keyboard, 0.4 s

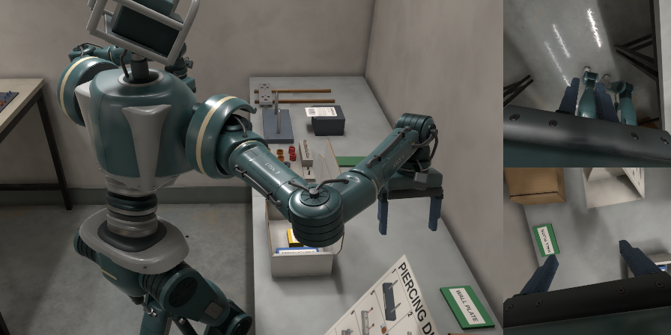R 327 646 765, 4 97 -25, -100 1 -10, 97. L -232 683 1382, 0 100 1, 83 0 -56, 25. Base. Camera 889, 0 55 84, 100 0 0

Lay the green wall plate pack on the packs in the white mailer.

R> d92 f34 s2
